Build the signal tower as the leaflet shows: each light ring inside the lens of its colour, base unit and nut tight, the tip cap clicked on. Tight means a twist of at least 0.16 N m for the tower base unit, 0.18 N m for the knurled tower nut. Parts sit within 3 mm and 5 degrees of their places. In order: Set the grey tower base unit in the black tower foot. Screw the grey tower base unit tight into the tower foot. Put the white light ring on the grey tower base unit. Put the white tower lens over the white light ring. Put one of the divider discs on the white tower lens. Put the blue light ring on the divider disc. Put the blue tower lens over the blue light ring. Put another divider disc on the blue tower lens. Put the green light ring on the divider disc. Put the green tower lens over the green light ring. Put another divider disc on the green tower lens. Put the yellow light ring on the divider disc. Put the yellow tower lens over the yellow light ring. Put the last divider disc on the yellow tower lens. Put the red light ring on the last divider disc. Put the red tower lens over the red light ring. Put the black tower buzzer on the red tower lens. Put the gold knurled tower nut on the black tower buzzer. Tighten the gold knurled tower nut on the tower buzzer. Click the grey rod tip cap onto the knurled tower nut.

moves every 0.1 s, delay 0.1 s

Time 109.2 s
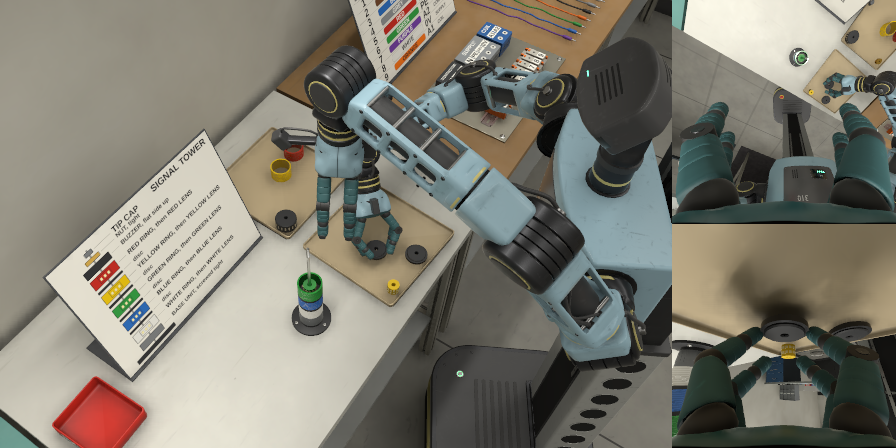C554 R524819465518577439596500528045t518471632i519531631m481522630r481478630e580767536 L502704409501600500508500600112t519566631i519434631m481434631r481566631e561676368

R488439485500505500500
R481436476500508500500
R474434469500511500500
R471434465500513500500
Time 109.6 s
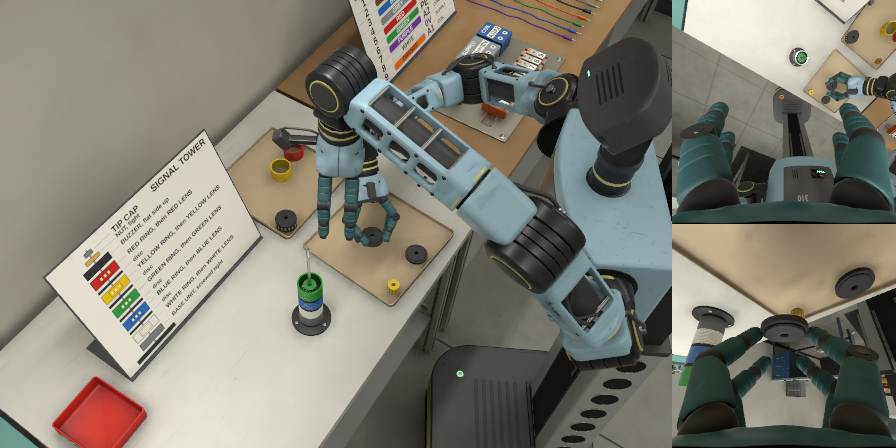C554 R519800459513577438598500520045t518470631i519531631m481522630r481478630e575763536 L503704409500600500508500600112t519566631i519434631m481434631r481566631e561676368

R469433463499514500500
R469433462499514500500
R469433462499514500500
R469434462500514501500
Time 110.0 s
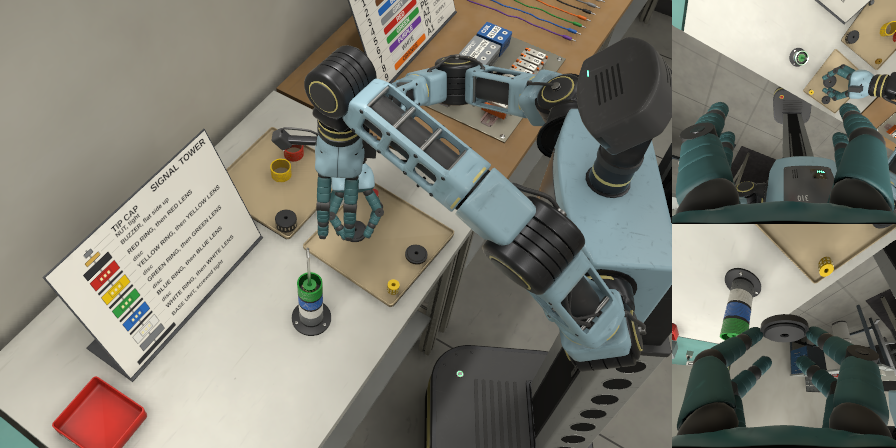C554 R508778447504577436600499505045t518470631i519531631m481522630r481478630e563758528 L502704409500600500508500600112t519566631i519434631m481434631r481566631e561676368

R468437461500513501500
R468443461500512501500
R468458461499509501500
R469474462499507501500
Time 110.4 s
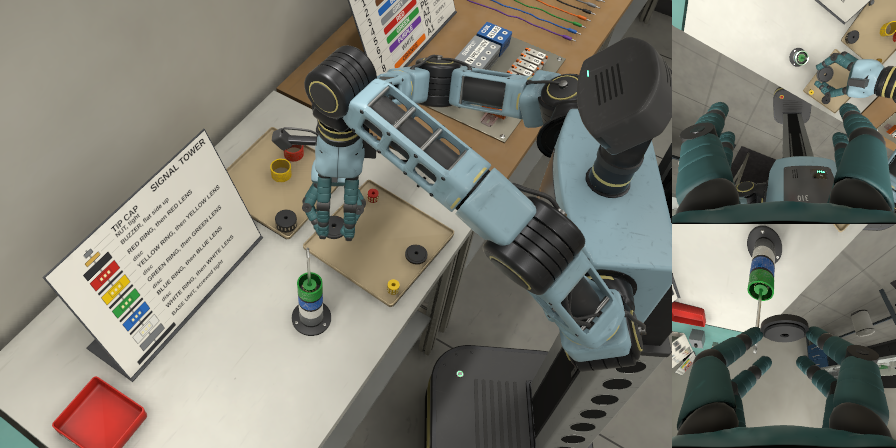C554 R497760435495577437600500492045t518470631i519531631m481522630r481478630e551749517 L502704409500600500508500600112t519566631i519434631m481434631r481566631e561676368

R472489466
R477497472
R486501482t500505499i500492499
R493501491
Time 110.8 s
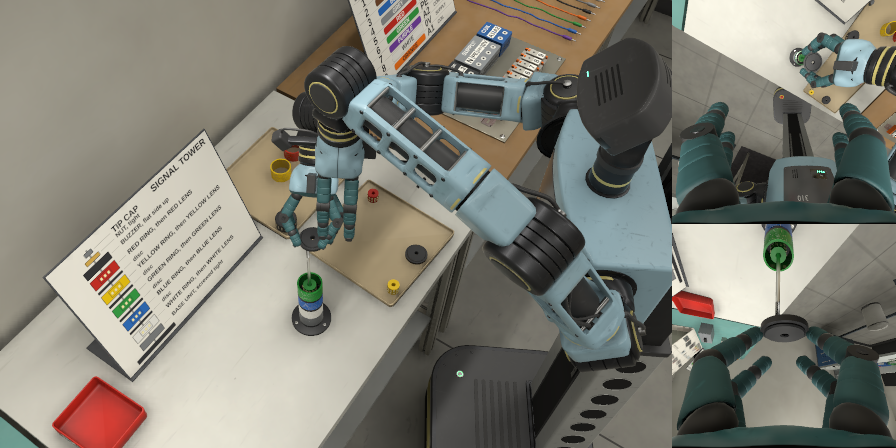C554 R489757425493577436599499489045t518471631i519531631m481522630r481478630e545745507 L502704409501600500508500600112t519566631i519434631m481434631r481566631e561676368

hold
hold
hold
hold
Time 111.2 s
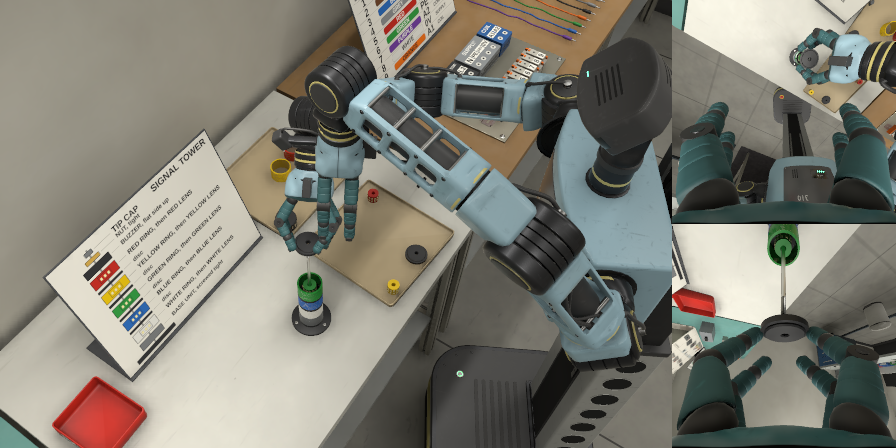C554 R488757425493577436599500489044t518471631i519531631m481522630r481478630e545745506 L503704409501600500508500600112t519566631i519434631m481434631r481566631e561676367

hold
hold
R502500500
hold
hold
R501500500
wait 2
R501503500
R500507501
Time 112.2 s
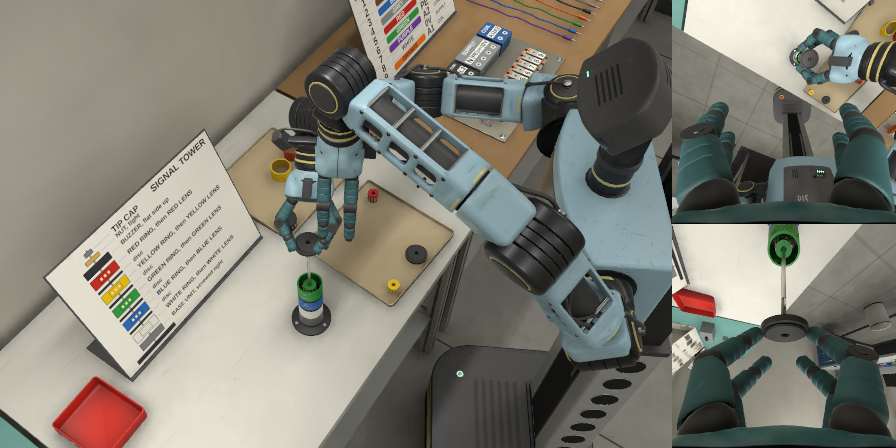C554 R488758425492577436599500489044t518471631i519531631m481522630r481478630e545745506 L502704409501600500508500600112t519566631i519434631m481434631r481566631e561676367

R500512501
R500516501
R501526500
R502537500
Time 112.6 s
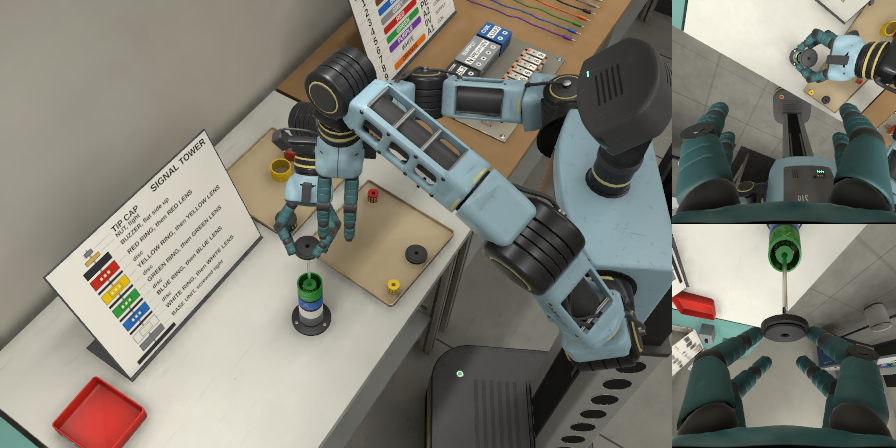C554 R488763425493577436599500489044t518471631i519531631m481522630r481478630e546748507 L502704409501600500508500600112t519566631i519434631m481434631r481566631e561676367

R502549500
R501555500
R501556500
R501552500500500500500
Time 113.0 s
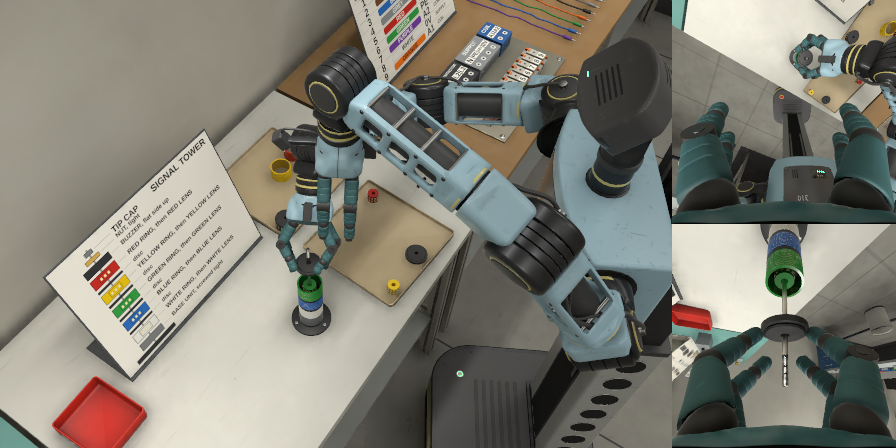C554 R488779425493577436599500489044t518471631i519531631m481522630r481478630e549755508 L502704409501600500508500600112t519566631i519434631m481434631r481566631e561676367

R502541500
R502528500
R502515500
R501507500
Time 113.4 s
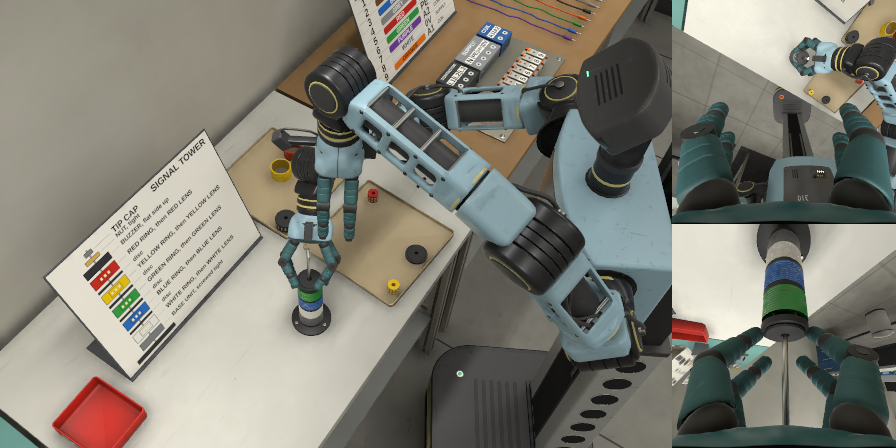C554 R488790425493577436599500489044t518471631i519531631m481522630r481478630e550760508 L502704409501600500508500600112t519566631i519434631m481434631r481566631e561676367

R501502500
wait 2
Rt500503500i500495499
R501499500t500501500i500498500
Rt500499500i500501500m500501500r500499500
R501499502t500497500i500503500m500504500r500496500
R502499511t500495500i500505500m500506500r500494500
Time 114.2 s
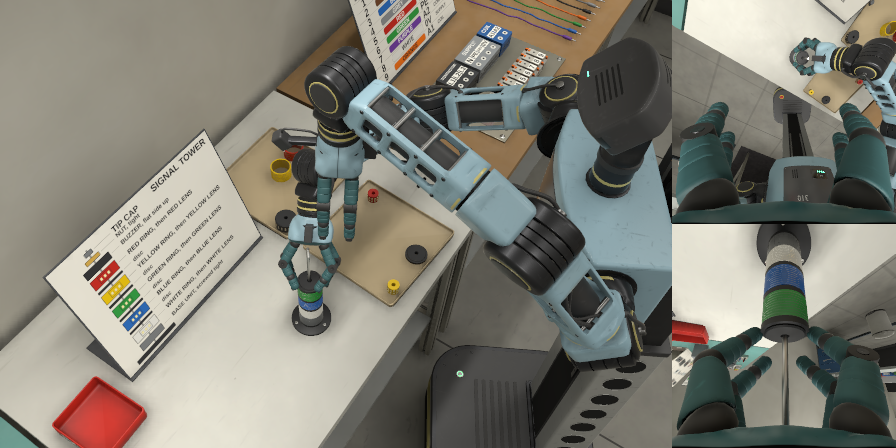C554 R488791425493577436599500489047t518470631i519533631m481522630r481477630e550760508 L502704409501600500508500600112t519566631i519434631m481434631r481566631e561676367

R504499522t500491500i500509500m500514501r500487501
R508498534500499500500t500495500i500505500r500488501
R514495541500496500500i500501500
R529488539500489500500
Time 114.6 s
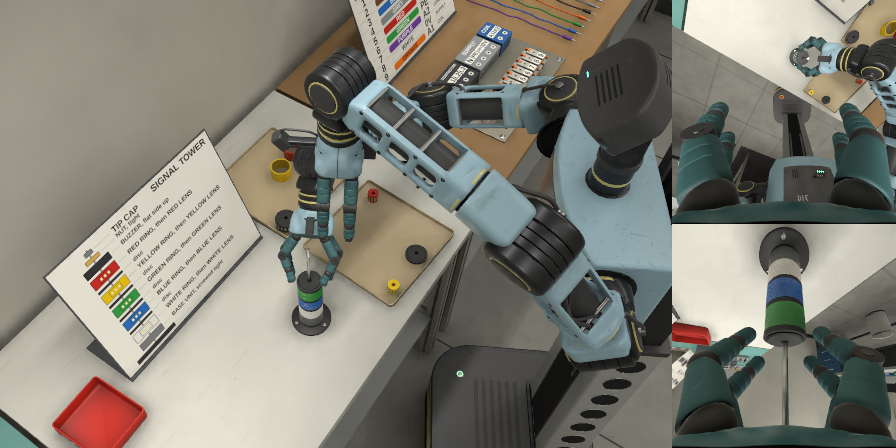C554 R489791432493577436599500489061t518462631i519539631m481534631r481466631e554760515 L502704409501600500508500600112t519566631i519434631m481434631r481566631e561676367

R544483533500480500500
R559489524500473500500
R567501518500468499500m500501500
R566523513500469499500
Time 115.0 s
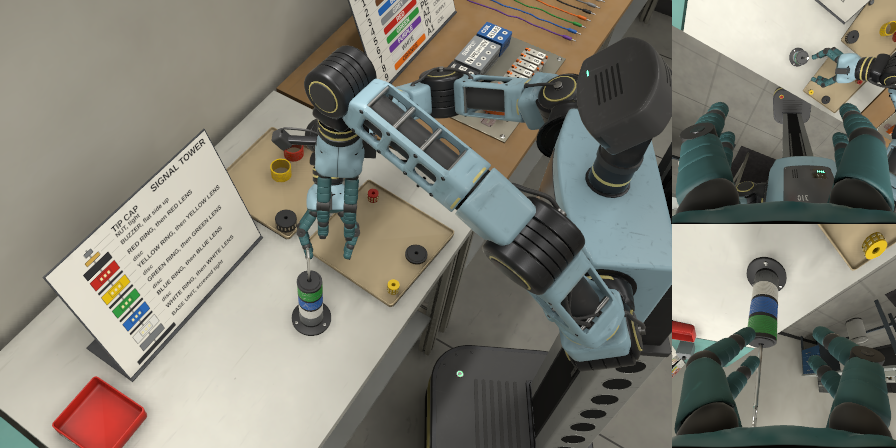C554 R503787442505577436600501509059t518462631i519538631m481537631r481463631e560760525 L503704409501600500508500600112t519566631i519434631m481434631r481566631e561676367

R560541510500471499500
R552553508500475499500
R545557506500478499500
R536549505500483499500
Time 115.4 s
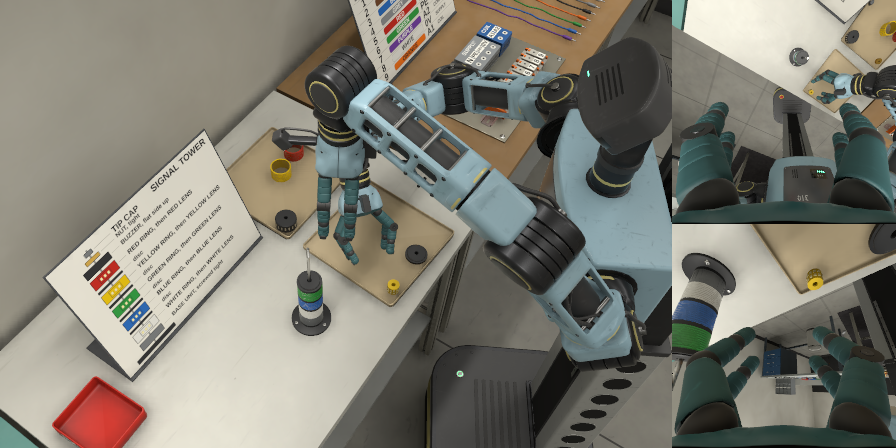C554 R522799446524577441592501539059t518462631i519538631m481537631r481463631e567765528 L503704409501600500508500600112t519566631i519434631m481434631r481566631e561676368

R527537504501487499500
R517522502
R509511501501496500500
hold
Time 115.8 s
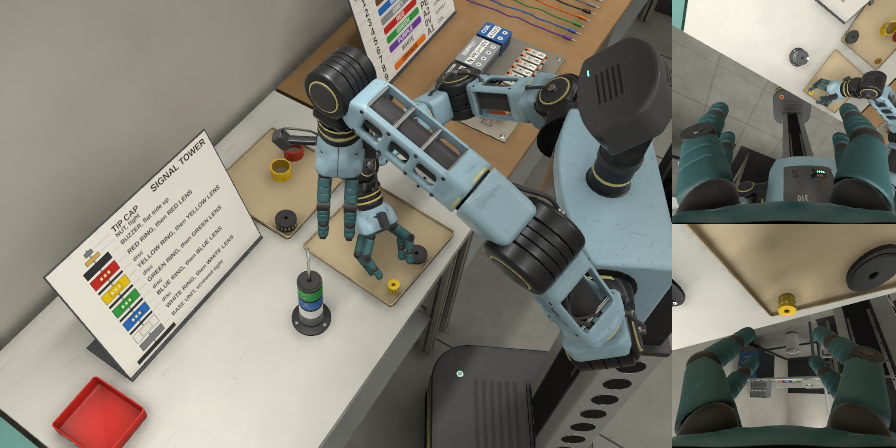C554 R530811447533577445586500551059t518462631i519538631m481537631r481463631e570768528 L503704409501600500508500600112t519566631i519434631m481434631r481566631e561676368

hold
hold
hold
R505506492t500511500i500488500m500489500r500511500
R509513486
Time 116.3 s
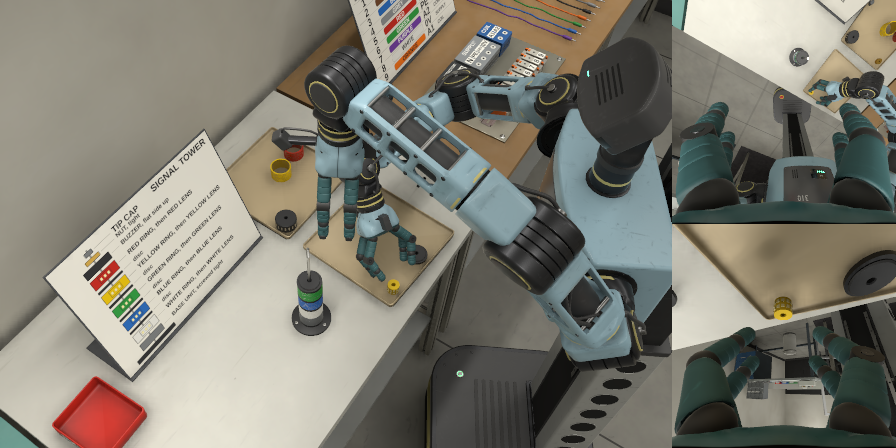C554 R530812448533577445586500552059t518463631i519538631m481537631r481463631e570768528 L502704409501600500508500600112t519566631i519434631m481434631r481566631e561676368

R511521483t500502499i500497499m500496499r500504499
R509524486t500505499i500492498m500491498r500509498
R506524491t500503499i500496499m500497499r500503499
R504521495t500507499i500492499m500492499r500508499
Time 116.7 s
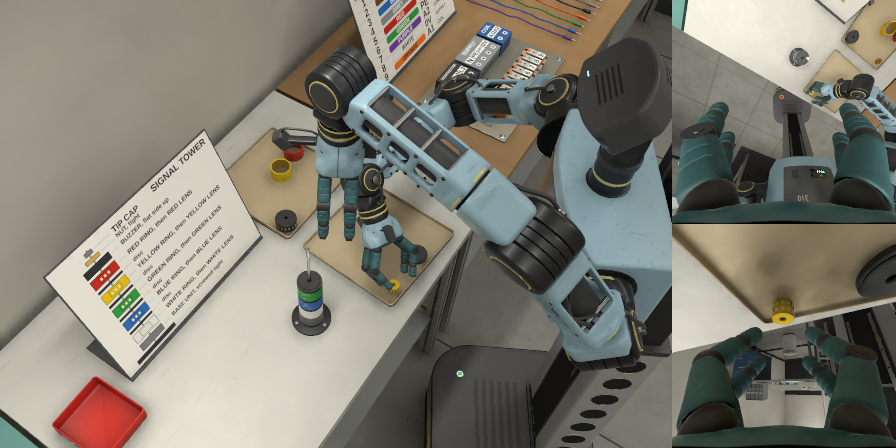C554 R533818443533577445586500552040t518472631i519527631m481527631r481473630e570772526 L503704409501600500508500600112t519566631i519434631m481434631r481566631e561676368

R503515498t500499501i500501501m500501501r500499501
Rt500502500i500496500m500496500r500504500
R501502499t500499501i500502501m500502501r500497501
hold
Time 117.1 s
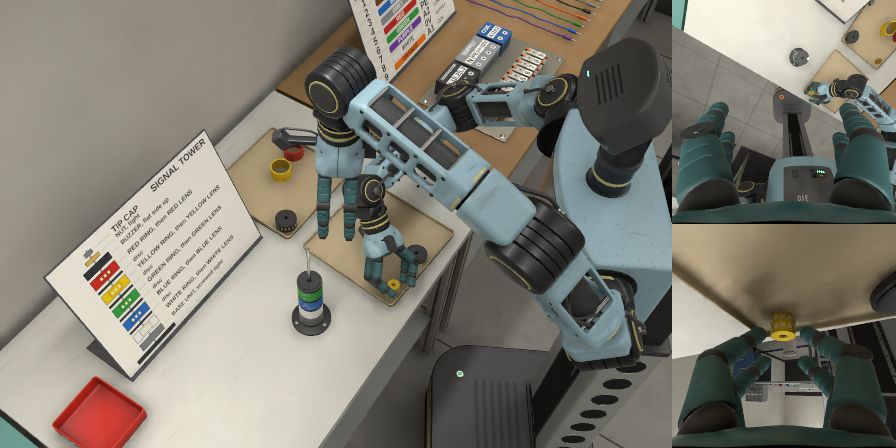C554 R534823442533577445586500552033t518475631i519524631m481523631r481477631e570773525 L502704409501600500508500600112t519566631i519434631m481434631r481566631e561676368

hold
Rm500502500
Rt500512500i500488500m500488500r500512500
hold
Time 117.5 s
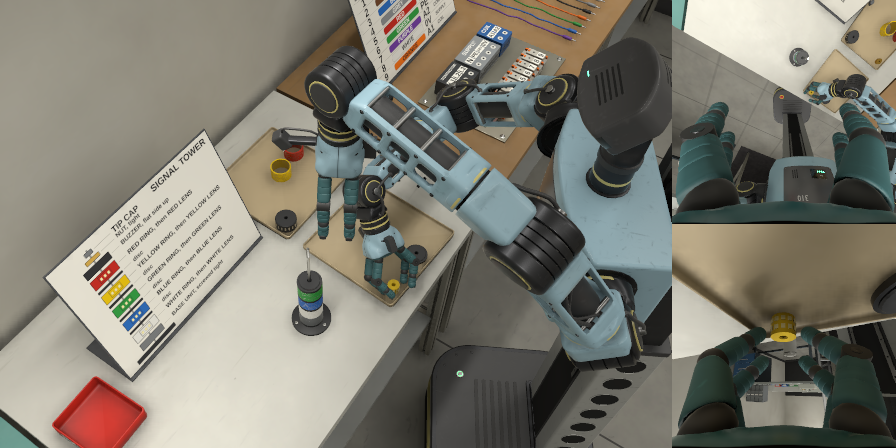C554 R534823442533577445586500552035t518474631i519525631m481525631r481474631e570773525 L502704409501600500508500600112t519566631i519434631m481434631r481566631e561676368

R501499500499500500500t500504499i500497499m500497499r500504499
Rt500503498i500493497m500495498r500505498
Ri500492497m500496498r500504498
Rt500505499r500505499
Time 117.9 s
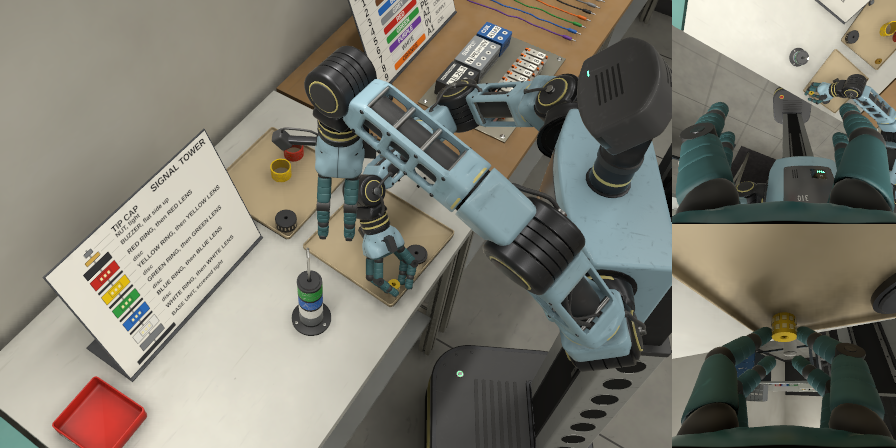C554 R534823442533576445586500552021t518482631i519519631m481516630r481484630e571773525 L503704409501600500508500600112t519566631i519434631m481434631r481566631e561676368

Rm500497499
hold
R501493499
R501480499
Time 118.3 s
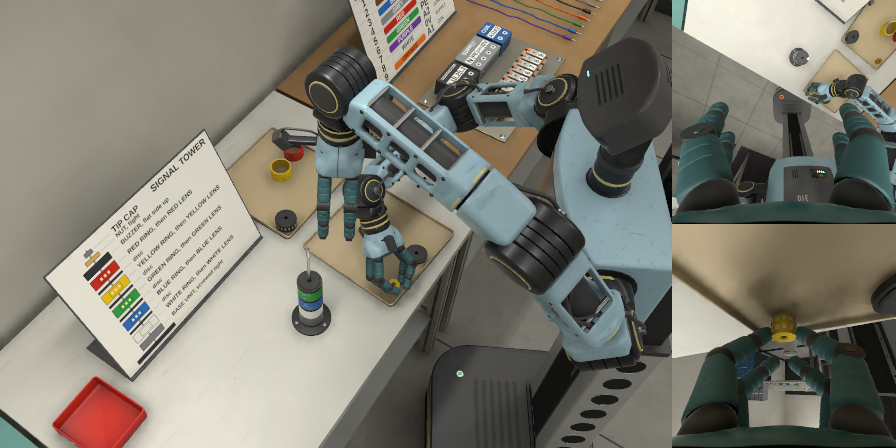C554 R534823442533576445586500552020t518482631i519518631m481512629r481488630e571773525 L502704409501600500508500600112t519566631i519434631m481434631r481566631e561676368

R499463499500501500500
R495447498500503500500
R486436494500508500500
R475429489500515500500
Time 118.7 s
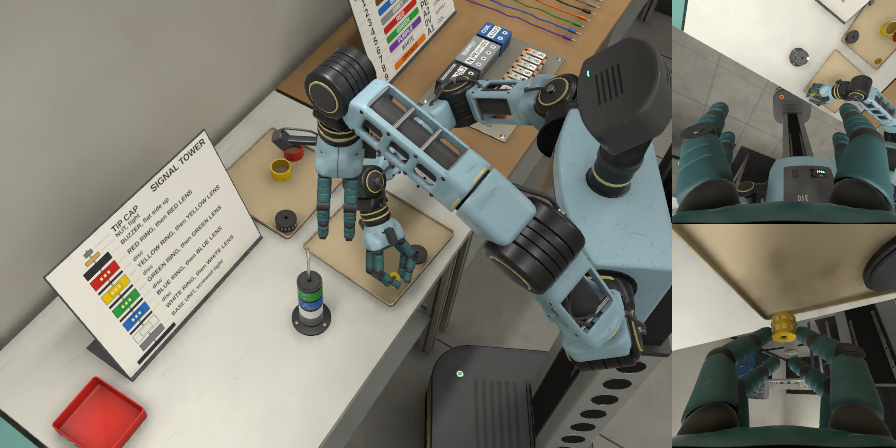C554 R533811442532576444587500550020t518482631i519518631m481512629r481488630e569769527 L503704409501600500508500600112t519566631i519434631m481434631r481566631e561676368

R465426485500521500500
R460425483500524499500
R457424482500526499500
R456424482500526500500
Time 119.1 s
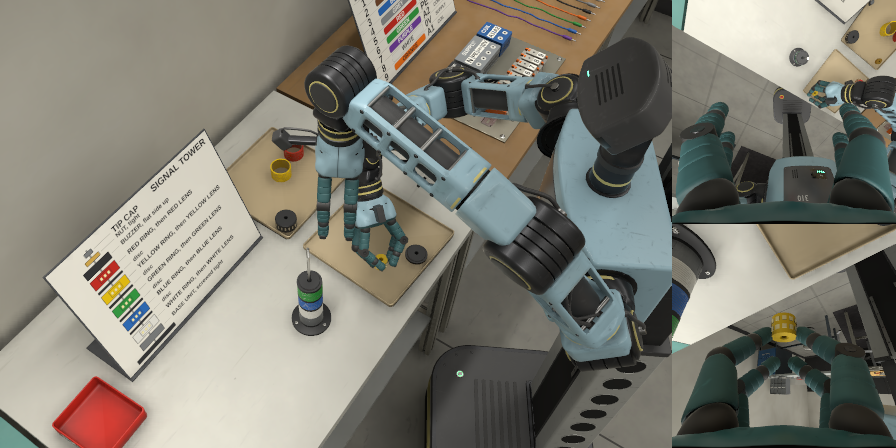C554 R521788437519577439595500530020t518482631i519518631m481512629r481488630e561761525 L502704409501600500508500600112t519566631i519434631m481434631r481566631e561676368

R455424481499526500500
R455425481499526501500
R454437481499523501500
R453454481500517501500
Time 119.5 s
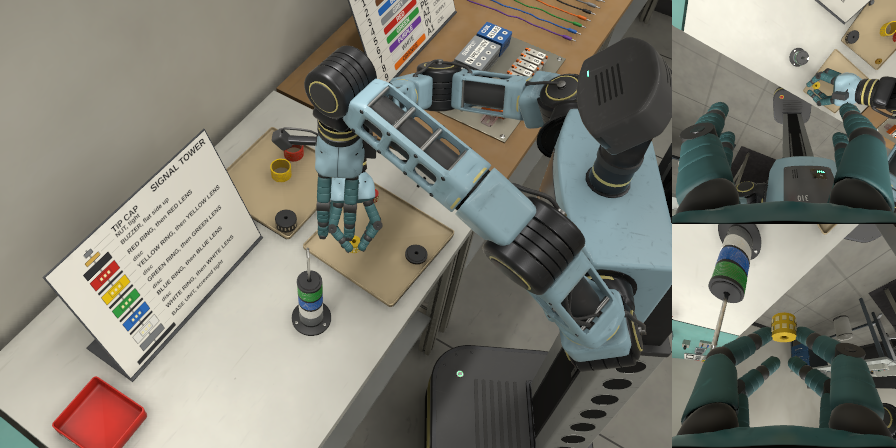C554 R506764432501577436600500502020t518482631i519518631m481512629r481488630e552750518 L502704409500600500508500600112t519566631i519434631m481434631r481566631e561676368

R455474481500511501500
R459489483
R470498487
R482501493
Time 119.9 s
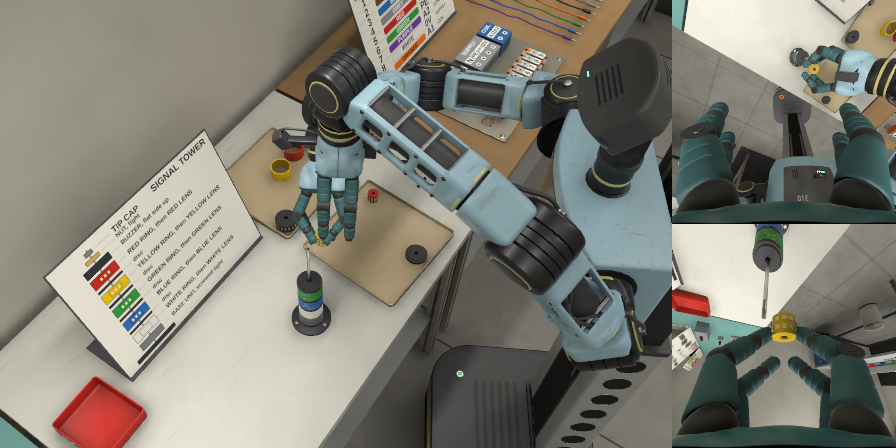C554 R491755426494577436599499490020t518482631i519518631m481512629r481488630e545744508 L502704409500600500508500600112t519566631i519434631m481434631r481566631e561676368

hold
hold
hold
hold
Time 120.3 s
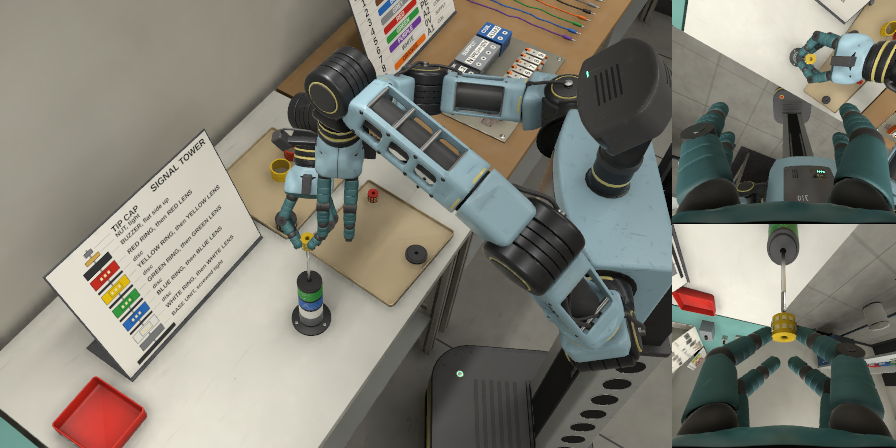C554 R488755425493577436599500489020t518482631i519518631m481512629r481488630e545743506 L503704409500600500508500600112t519566631i519434631m481434631r481566631e561676367

R501505500
R501510500
R501517500
R501523500499500500500
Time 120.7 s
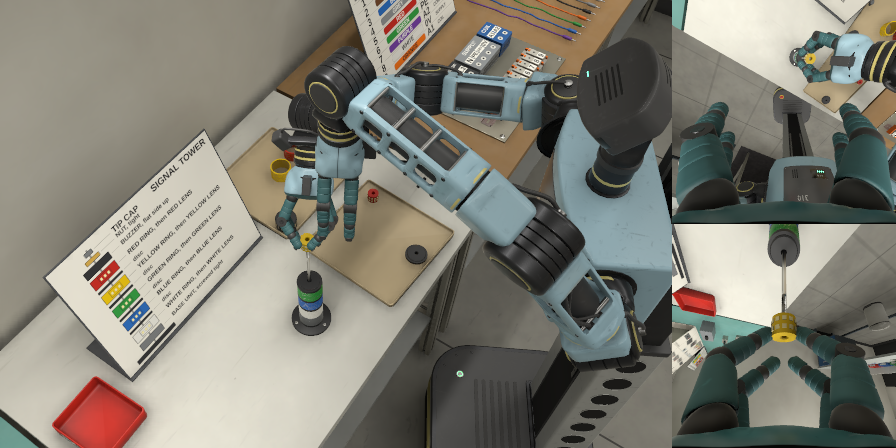C554 R488757425493577436599500489020t518482631i519518631m481512629r481488630e545745507 L502704409501600500508500600112t519566631i519434631m481434631r481566631e561676367

R501536500
R501549500e508528502
R501559500
R502560500
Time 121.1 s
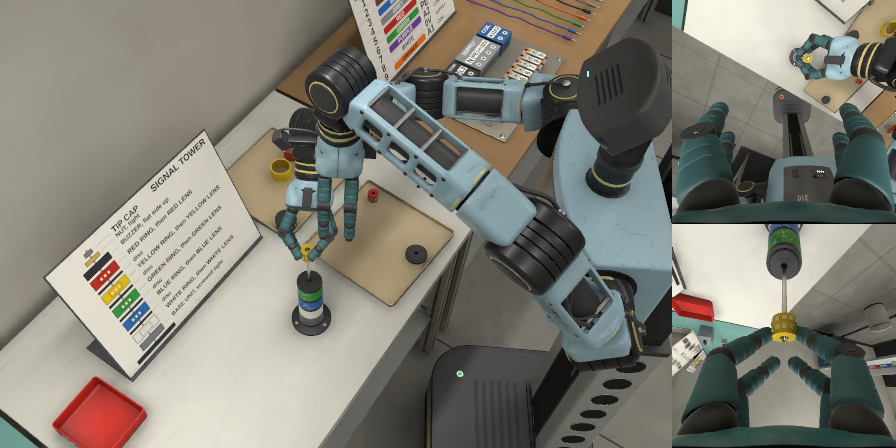C554 R488769425493576436599500489020t518482631i519518631m481512629r481488630e547752508 L503704409501600500508500600112t519566631i519434631m481434631r481566631e561676367

R502550500
R502536500
R502520500
hold
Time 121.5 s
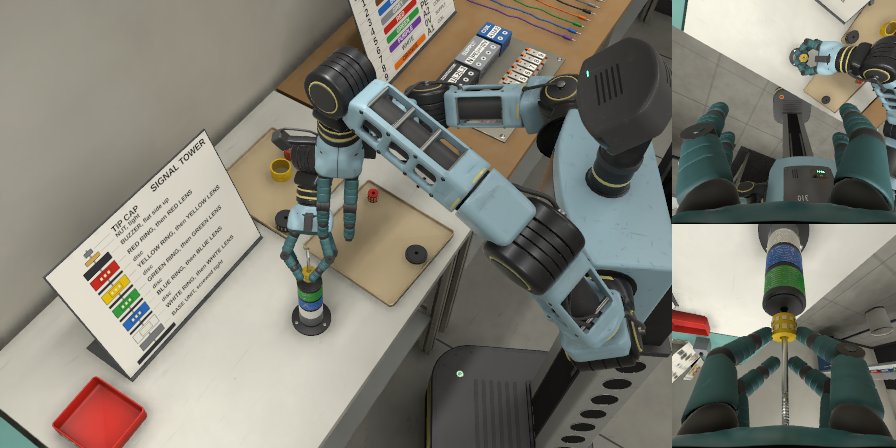C554 R488785425493576436599500489020t518482631i519519631m481512629r481488630e550758508 L502704409501600500508500600112t519566631i519434631m481434631r481566631e561676367

R501502500
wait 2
Rt500502499i500496499
R501499500t500499500i500499500
Rt500498500i500502500m500502500r500498500
R501499503t500496500i500504500m500505500r500495500
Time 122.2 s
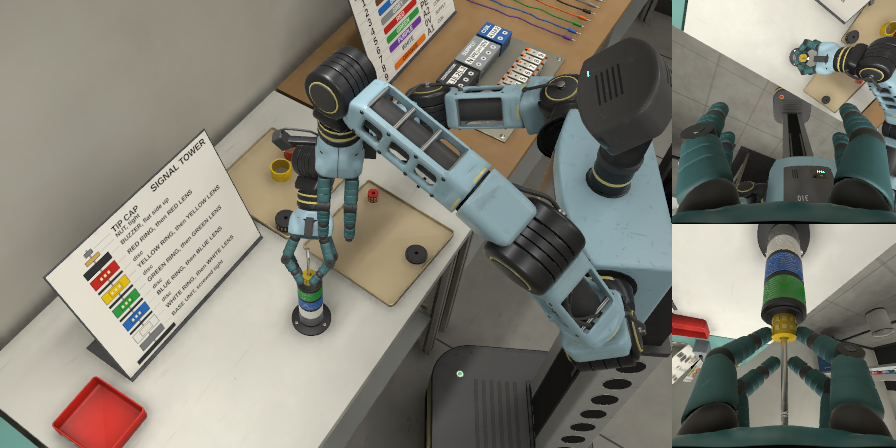C554 R488786425493576436599500489022t518481631i519519631m481512629r481488630e550758508 L503704409501600500508500600112t519566631i519434631m481434631r481566631e561676367

R502499513t500490500i500511500m500513501r500487501
R504499526t500482500i500519500m500522502r500477501
R505500540500502500500i500515500m500520502r500480501
R504503552500504500500m500514501
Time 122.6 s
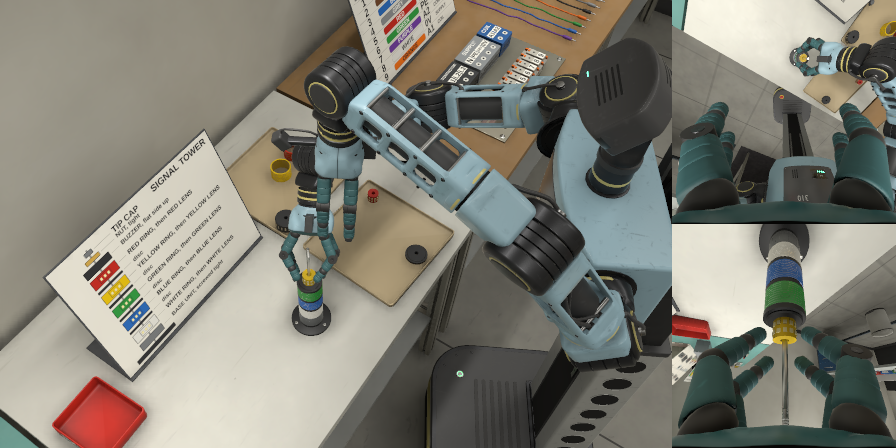C554 R488786430492576436599500489048t518468631i519532632m481527631r481472631e552759513 L502704409501600500508500600112t519566631i519434631m481434631r481566631e561676367

R499509563500510500500m500507500r500493500
R494514571500516500500
R489520577500523499500m500502500
R486522580500527499500
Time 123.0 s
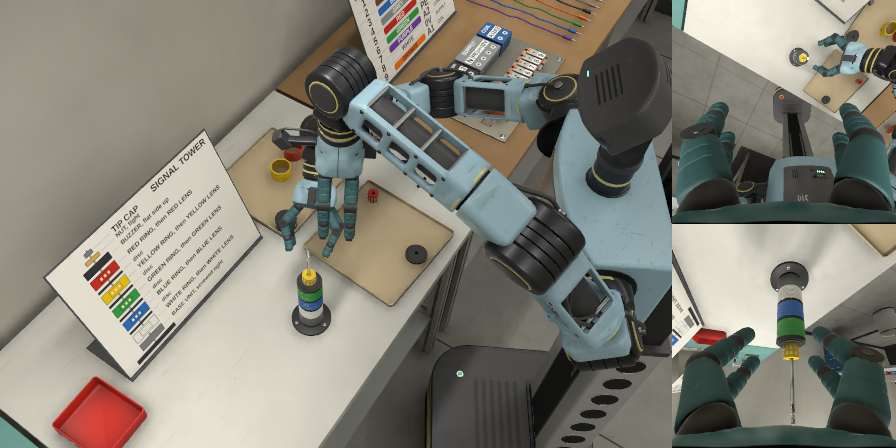C554 R487789450485576437597500477059t518462631i519538631m481537631r481463631e561760526 L503704409501600500508500600112t519566631i519434631m481434631r481566631e561676367

R485524582501529499500
R484524583501529500500
R484525583501529500500
R484525583501529500500
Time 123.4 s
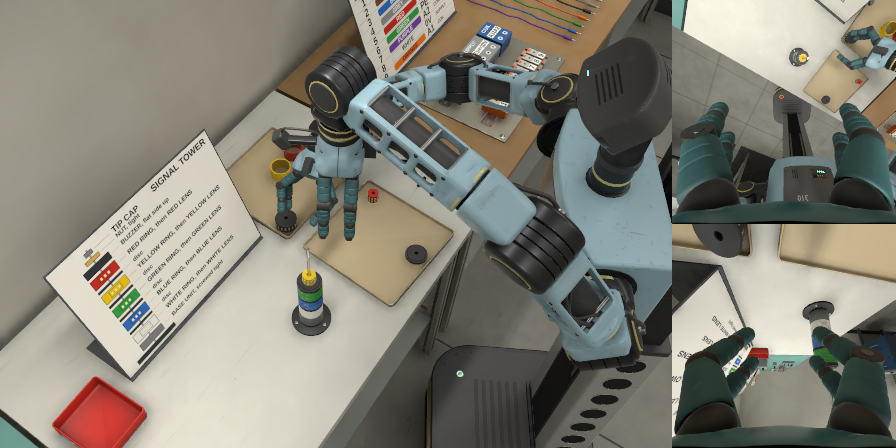C554 R482797476467576445585499448060t518462631i519538631m481538631r481462631e572760536 L503704409501600500508500600112t519566631i519434631m481434631r481566631e561676367

R484525583500530500500
R484525583501530500500
R484524582501530501500
R486523579501528501500
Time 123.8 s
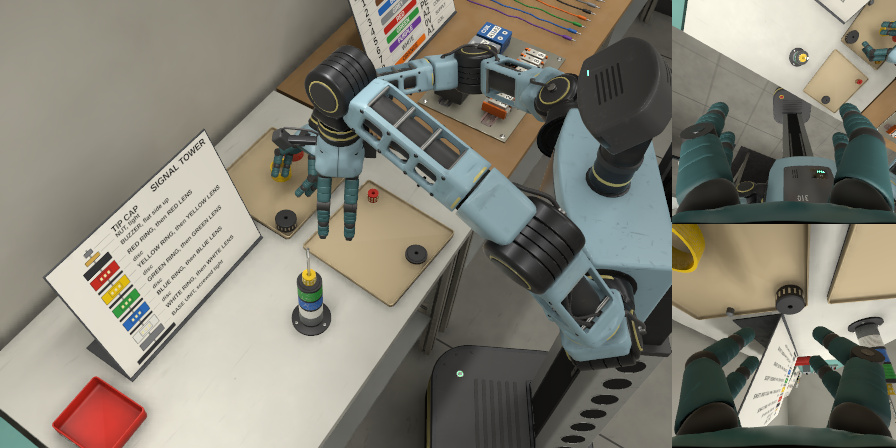C554 R476805503451576458564499423060t518462631i519538631m481538631r481462631e579759540 L503704409501600500508500600112t519566631i519434631m481434631r481566631e561676367

R488519566501524501500
R491515551501519500500
R495509530501512500500
R498504514
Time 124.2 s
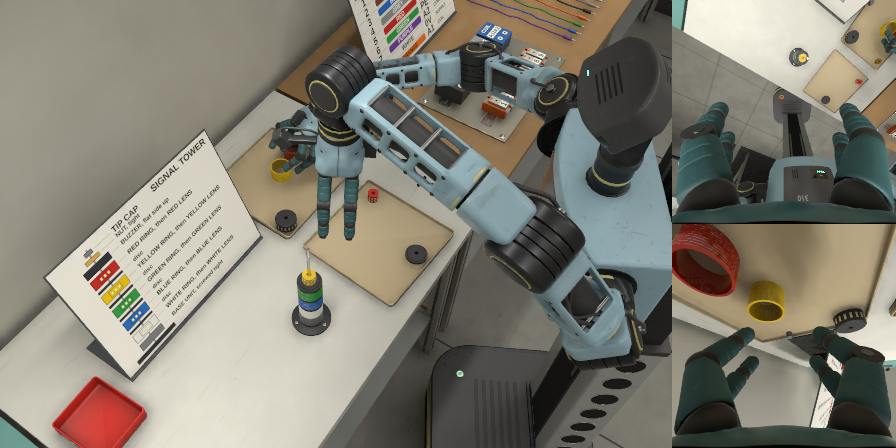C554 R472811525442576472543500410060t518462631i519538631m481538631r481462631e580760541 L503704409500600500508500600112t519566631i519434631m481434631r481566631e561676367

hold
hold
hold
hold
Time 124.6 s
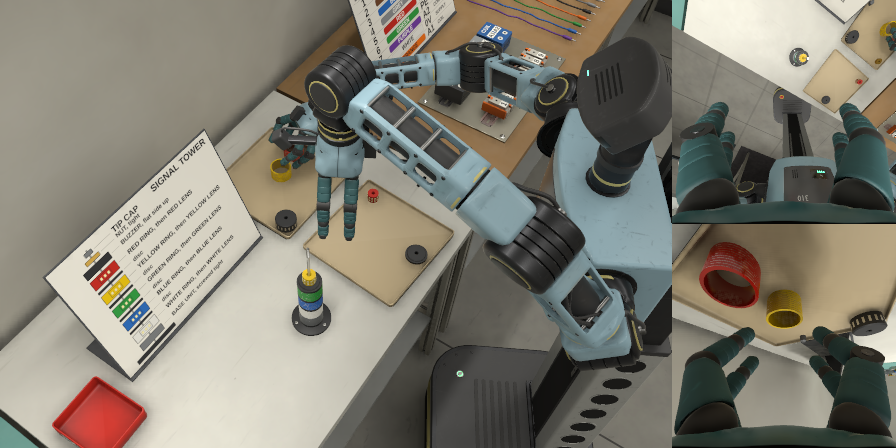C554 R471812527441577474540500408060t518462631i519538631m481538631r481462631e580760541 L503704409501600500508500600112t519566631i519434631m481434631r481566631e561676367

hold
hold
R500498498
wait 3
R494504495
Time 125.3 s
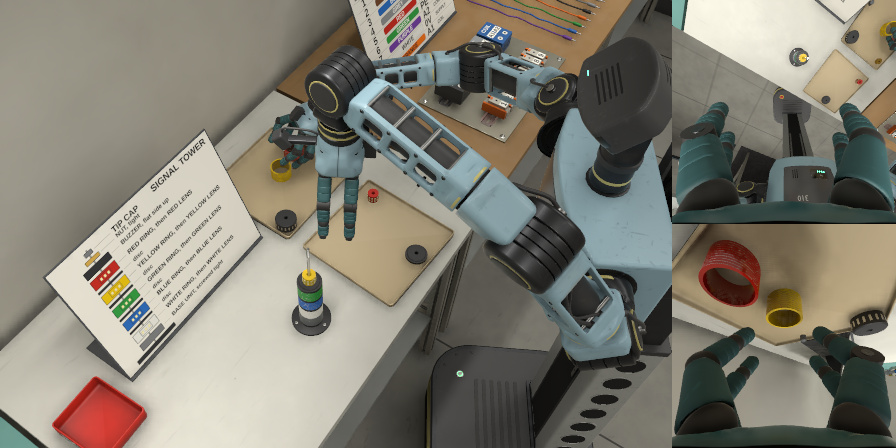C554 R471812527441577474540500408060t518462631i519538631m481538631r481462631e580760541 L503704409501600500508500600112t519566631i519434631m481434631r481566631e561676367

R488510492
R485518490
R487522492
R492523494
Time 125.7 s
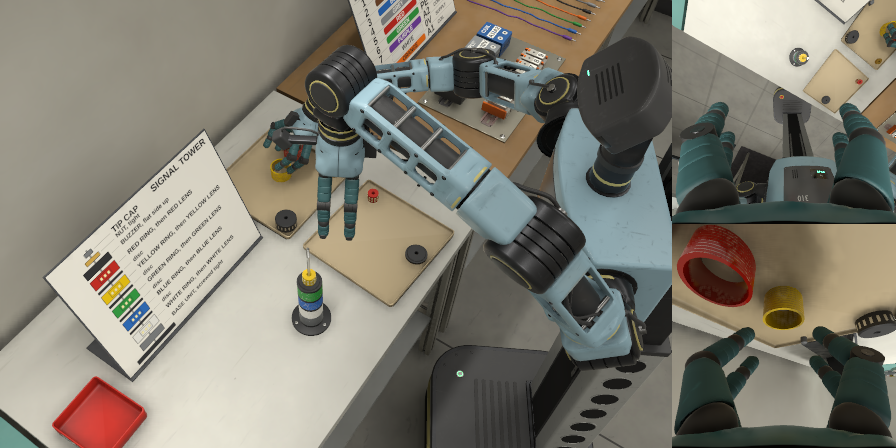C554 R467816525441577474540500408060t518462631i519538631m481538631r481462631e575762537 L502704409500600500508500600112t519566631i519434631m481434631r481566631e561676367

R496520497
R499513498
hold
hold
